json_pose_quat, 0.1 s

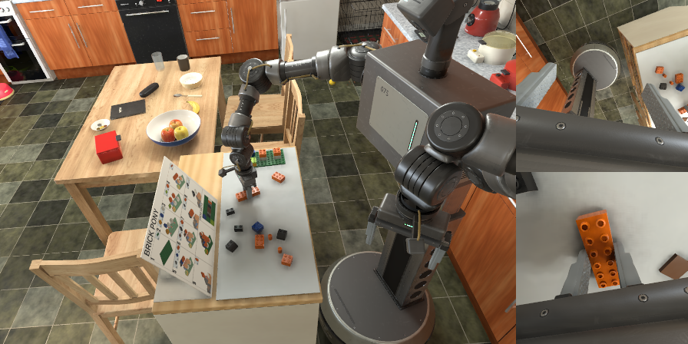R 499 -324 29, 0 0 -100, 7 -100 0, 30. L 351 339 462, 0 0 -100, 64 -77 0, 110. Base. Camera 701 633 1078, -19 -70 -69, -94 33 -8
{"right": {"position": [0.499, -0.324, 0.029], "rotation": [0.000, -0.999, -0.036, 0.000], "gripper": 0.030}, "left": {"position": [0.351, 0.339, 0.462], "rotation": [0.000, 0.941, 0.339, -0.002], "gripper": 0.110}, "base": [0.000, 0.000, 0.000]}

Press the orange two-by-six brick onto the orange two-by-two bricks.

{"right": {"position": [0.498, -0.325, 0.038], "rotation": [0.000, -1.000, -0.031, 0.000], "gripper": 0.001}}
